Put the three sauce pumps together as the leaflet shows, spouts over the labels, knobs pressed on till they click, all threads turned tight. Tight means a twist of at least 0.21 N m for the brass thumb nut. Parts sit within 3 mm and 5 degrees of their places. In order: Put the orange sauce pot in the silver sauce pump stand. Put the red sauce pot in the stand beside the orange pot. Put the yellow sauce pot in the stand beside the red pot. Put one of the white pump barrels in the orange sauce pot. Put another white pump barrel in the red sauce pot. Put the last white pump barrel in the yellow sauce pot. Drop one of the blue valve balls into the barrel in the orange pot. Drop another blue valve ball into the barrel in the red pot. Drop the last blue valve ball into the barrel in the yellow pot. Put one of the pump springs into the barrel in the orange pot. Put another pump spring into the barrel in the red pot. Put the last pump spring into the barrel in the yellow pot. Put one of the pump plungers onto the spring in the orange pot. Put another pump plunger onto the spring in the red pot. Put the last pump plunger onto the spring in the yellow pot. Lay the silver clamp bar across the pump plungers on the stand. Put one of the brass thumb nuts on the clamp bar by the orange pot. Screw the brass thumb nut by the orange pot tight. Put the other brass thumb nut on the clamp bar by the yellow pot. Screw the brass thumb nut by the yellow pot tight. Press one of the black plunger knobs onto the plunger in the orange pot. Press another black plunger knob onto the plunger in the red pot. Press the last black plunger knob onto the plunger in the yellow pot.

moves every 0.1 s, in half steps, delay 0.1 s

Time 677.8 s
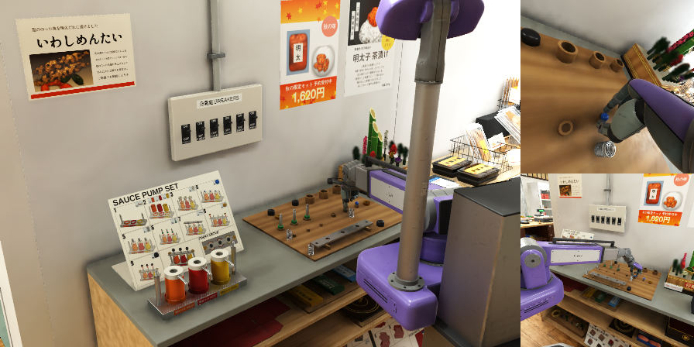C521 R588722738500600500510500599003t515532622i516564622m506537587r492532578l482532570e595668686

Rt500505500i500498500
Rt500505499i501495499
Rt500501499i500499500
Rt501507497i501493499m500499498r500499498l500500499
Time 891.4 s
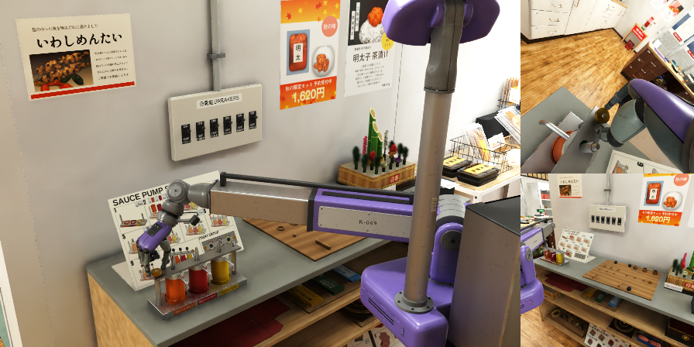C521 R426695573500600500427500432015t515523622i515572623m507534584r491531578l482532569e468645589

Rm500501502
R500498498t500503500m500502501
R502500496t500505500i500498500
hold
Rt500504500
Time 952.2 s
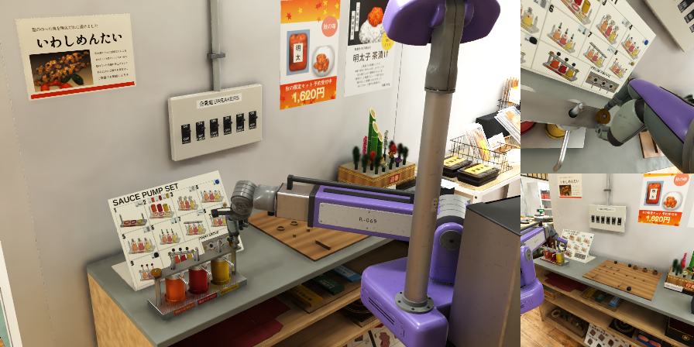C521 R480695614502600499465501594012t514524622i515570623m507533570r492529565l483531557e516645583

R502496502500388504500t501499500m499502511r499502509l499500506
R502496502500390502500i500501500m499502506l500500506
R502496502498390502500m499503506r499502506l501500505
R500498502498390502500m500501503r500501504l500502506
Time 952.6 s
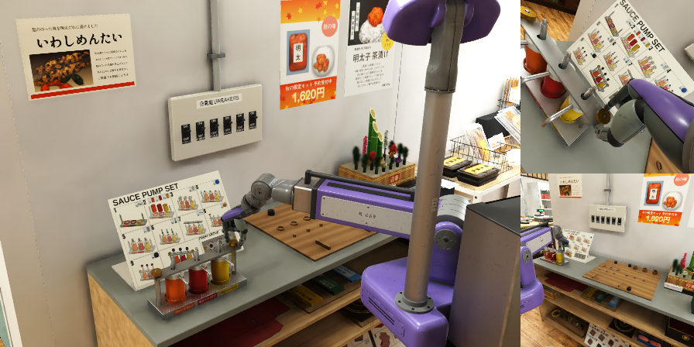C521 R480695615502600500415501553014t515523622i515571623m507534578r492530572l482531563e528645595

R500498502496390504500m500501503
R500498502496396504500r500500502l500501502
R502496502496430502500m500501503l500500502
R502496500498470502500
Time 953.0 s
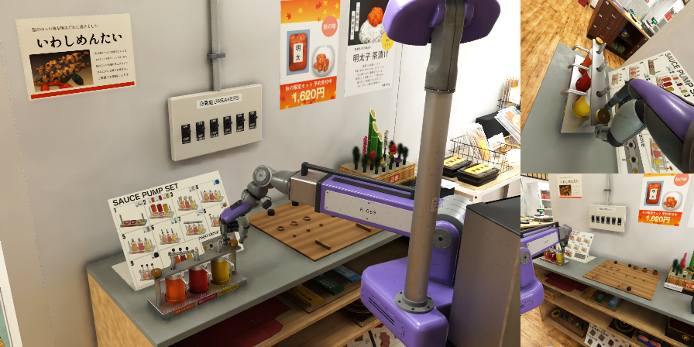C521 R479695615501600501404501473015t515523622i515572623m506536583r492531578l482532569e526645612

R502498498498494500500
Rm500500502
hold
hold
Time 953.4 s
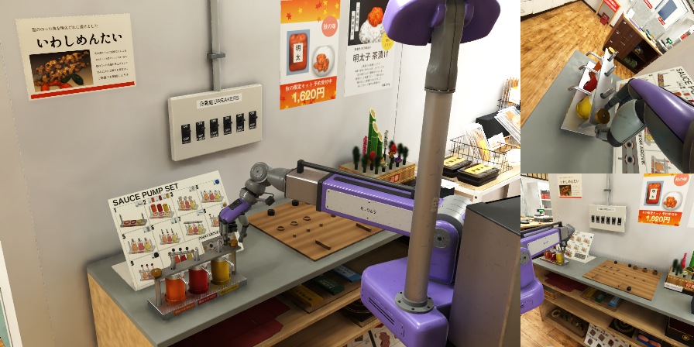C521 R479695615500600500408500461016t515523622i515572623m506536586r491531579l482532570e525645615

Rt500501500i500497500
R502498498500502500500t500505500i500494499
Ri500493499
R502498500500504500500t500504500
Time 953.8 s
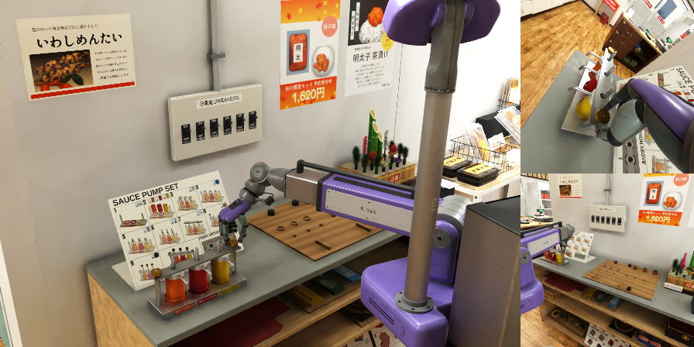C521 R479695615500600500408500462012t515525622i515568623m506536587r491531579l482532570e525645615

R504498500500504500500t500503499i500498500r500500499
R504498500500506500500t501512496i502489498m500499497r500499497l501500498
R502498500500510500500t502520493i503480495m500498496r500499496l502499496
R502498500500516500500t502522492i504476493m500498496r500499496
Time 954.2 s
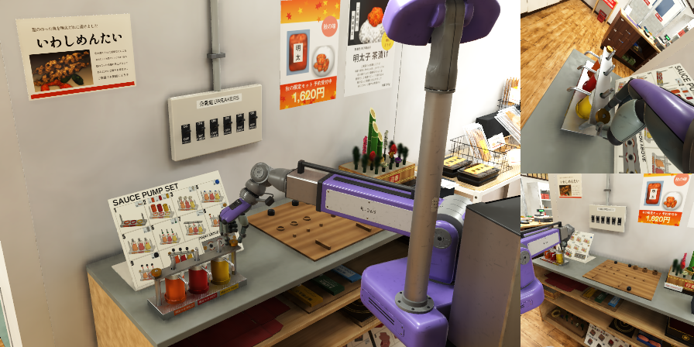C521 R479695615500600500406500465008t515528621i515567623m506536586r492531577l482532569e525645615

R502498498500530500500t502522492m500498496r500499496l502499496
R504498498500546500500m500498496r500499496l501499496
R504498500502572500500m500498496r500499496l501499496
R504498500502592500500t505522492m500499496r500499496l501499496
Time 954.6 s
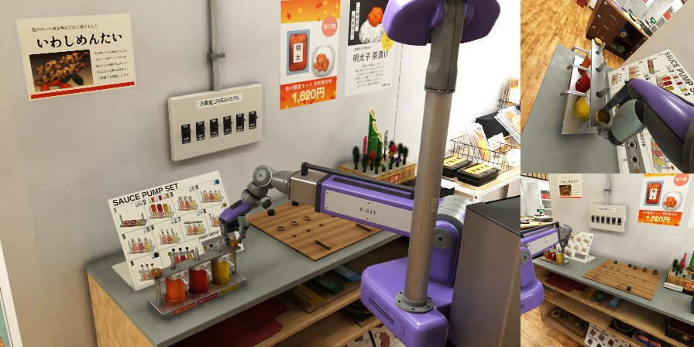C521 R479695615501600499401501488006t513528621i516566623m507533581r492529573l483530564e527645610

R504498500502604500500m500499496r500499496l501500497
R504498498502608500500m500499496r500499496
R504498498502608500500t506521492m500499496r500499496l500501498
R504498498502610500500m500499496r500499496
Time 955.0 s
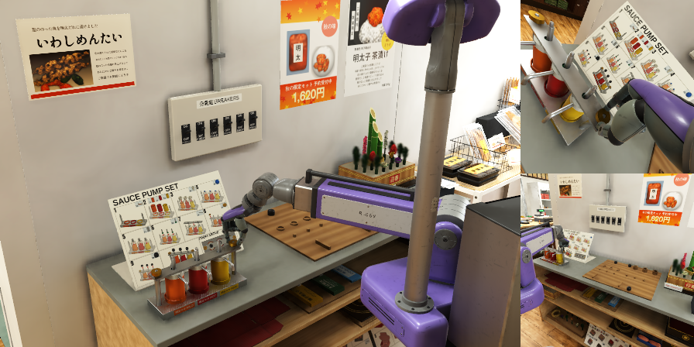C521 R480695615501600499416501555005t514529621i516566623m507532576r492528569l484530560e529645595

R502498500502608500500
R502498498502610498500m500500497r500500497l500501498
R502498498502610498500
R502498498502610498500
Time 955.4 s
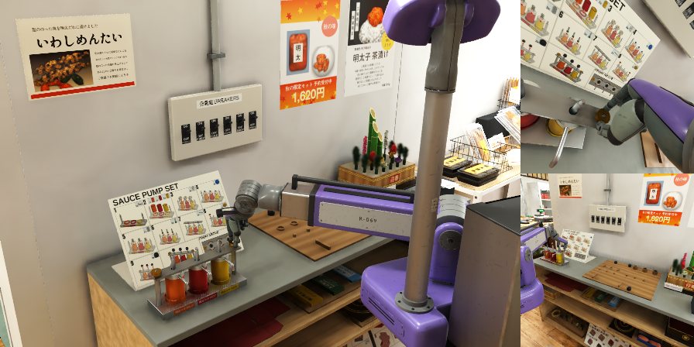C521 R480695615500600499466501594005t515529621i516566623m507532573r492528567l483531558e517645583

R502498500500610498500m500501498r500501498
R502498500500602496500
R502498500500568496500
R502498500500530498500
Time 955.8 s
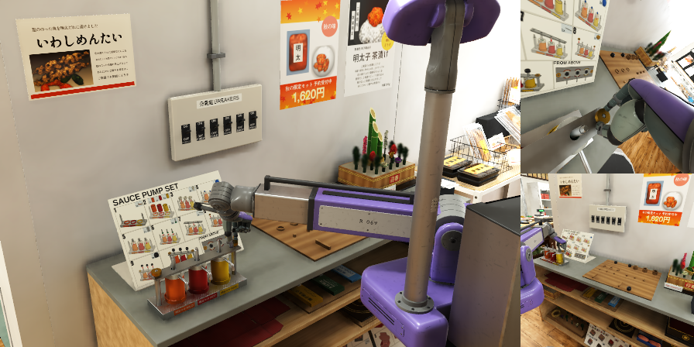C521 R480695614499600500536501593005t515528621i516566623m507532570r492528565l483531556e499645581

hold
hold
R502498500500496498500t503517495i502483496
R502498500500488498500t501506499i500494499
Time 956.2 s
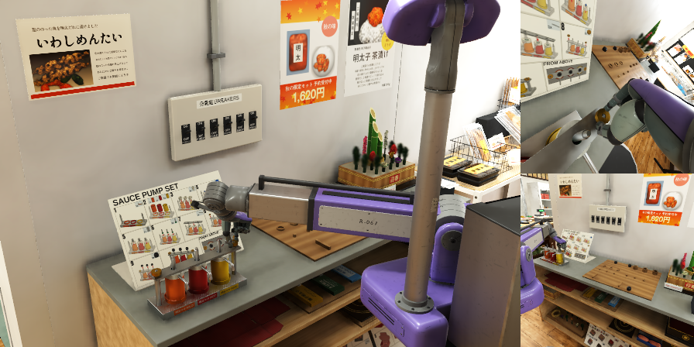C521 R480695614500600500548500588005t515528621i516566623m507533570r492529565l483531556e495645582

R502498500500472500500t500499500i500501500r500499500
R502498502498452500500r500499500
R502498502500426502500i501500500r500501500
R502498502500404502500t499500500i501500500r500501500
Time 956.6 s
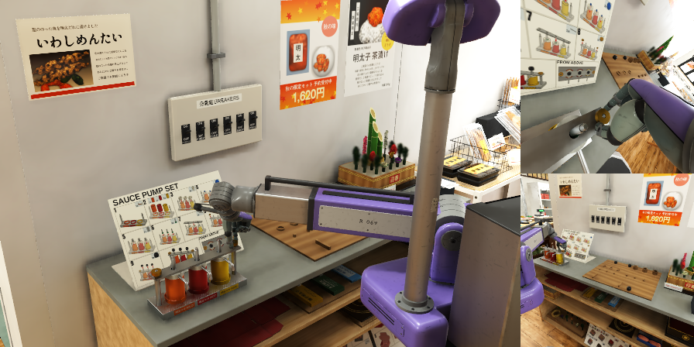C521 R480695615501600499526501596009t516526622i516568623m507533570r492528565l483531556e499645581

R502498500500392502500t499499500i500501500
R502498500500388502500
R502498500500388502500
R502498502500390502500
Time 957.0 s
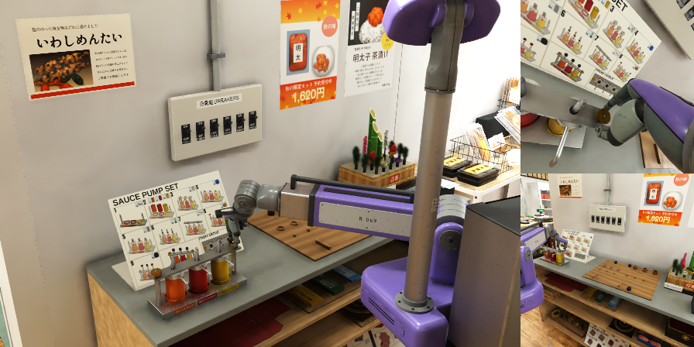C521 R480695615501600499456501590010t515525622i516569623m507533570r492529565l483531556e517645583

R502498502500390504500
R502498502498390504500
R502498502498390504500t500498500i500501500m500500503r500500503l500500502
R500496502498388502500m500502505r499501504
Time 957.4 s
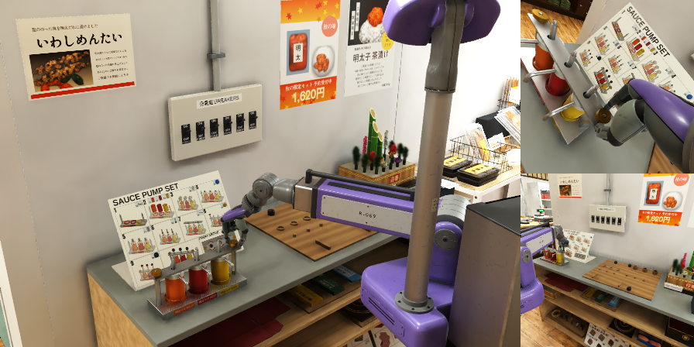C521 R480695615502600500407502536011t515525622i516569623m507533570r492529565l483531556e528645595

R500496502498390502500r499500503l499500502
R500496502498396502500m500501503r500500504l500500506
R502498500496430502500i499500500m500500507r500501506l500500509
R502498500496468502500i499501500m500500507r500502507l500501509
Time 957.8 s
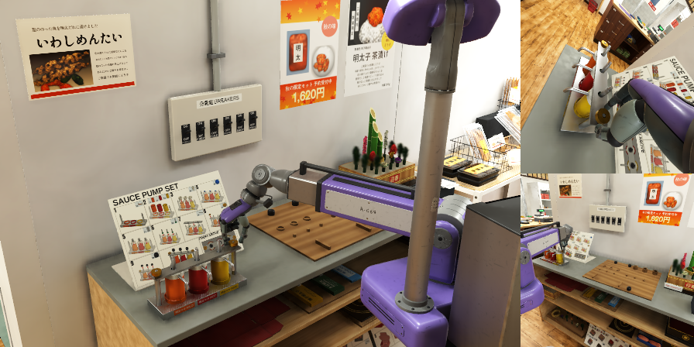C521 R479695615501600501406501467014t515523622i516570623m507534575r492529570l483531561e526645612

Rm500502506r500501503l500500505
Ri500501500m500501503r499501503l500500504
Rm500501503l500501502
Rt500503500i500498500m499501505l499501503
R500498500500502500500t500505500i500497500
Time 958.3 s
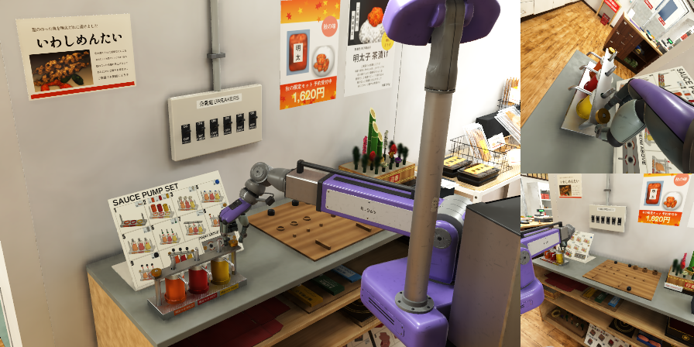C521 R479695615500600500408500460015t515523622i515572623m507535582r491531577l482531569e525645616

Ri500497500
R500498498500504500500t500504500i500496500
R502498498500504500500t500499500i500496500
R502498500500504500500i500496500
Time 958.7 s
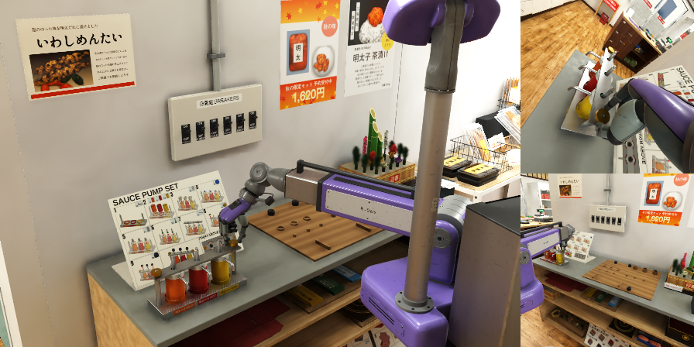C521 R479695615500600500408500462010t515526622i515568623m506536587r491531578l481532570e524645615

R502498500500506500500t500502500i500499500
R502498500500512500500t501511497i501490498m500499498r500500498l501500499
R504498500500522500500t502520494i503481496m501498496r501499496l502499496
R502498500500538500500t503525491i504475493m501498496
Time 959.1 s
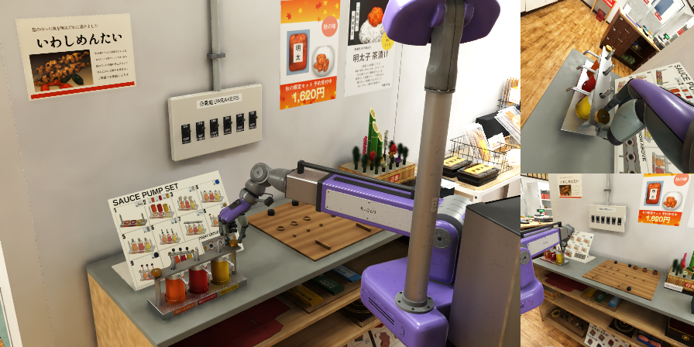C521 R479695615501600499406500466009t515527622i515566623m506536586r491531578l481532570e525645614

R504498500500560500500m501498496r500499496l502500496
R504498498502584500500t504525491i504475493m500498496r500499496l502500496
R504498498502600500500m500498496r500499496
R504498498502606500500m500499496r500499496l501499496
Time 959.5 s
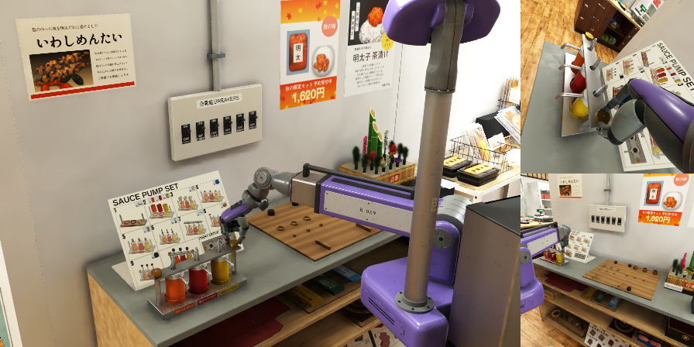C521 R479695615501600499400501504006t513528622i517565623m507533581r492530574l483531564e529645605

R504498498502610500500t508525491m500499496r500499496l500499496
R504498496502610500500t511525491m500499496r500499496
R504498496502608500500t513525491i497476492m500499496r500499496l500500498
R502498496502610498500t514525490m500500496r500499496l500501498
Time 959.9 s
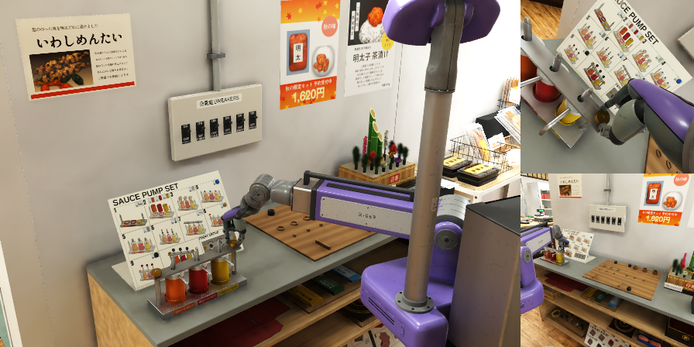C521 R479695615500600499428501569003t509529621i523563623m507532576r492529569l484530560e526645590

R502500496502610498500
R502500496502610498500i502477493m500500497r500500497
R502498496502608498500
R500498496500610498500t504526489i503478493m500501498r500501498
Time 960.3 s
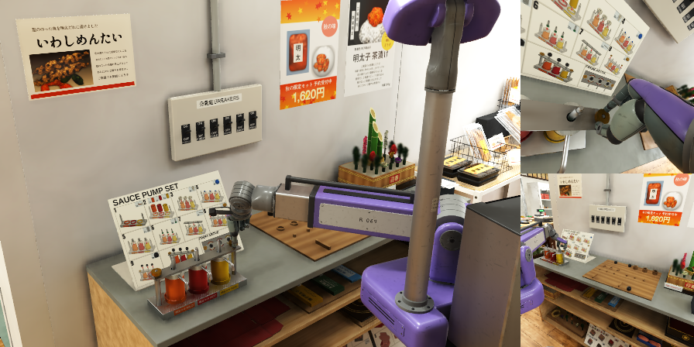C521 R480695615499600499484501599005t517527622i516564622m507532573r492528566l483531557e511645581

R498498498500588498500
R498498498500548498500
R498498498500516498500
hold
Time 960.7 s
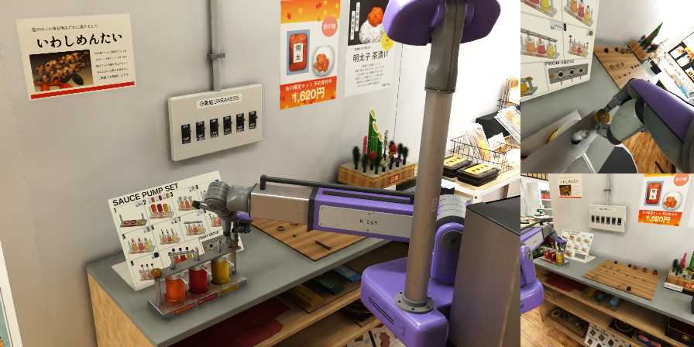C521 R480695615499600500548500588005t517528622i515564622m507533570r492529565l483531557e495645582

hold
R502498500500500500500
hold
hold
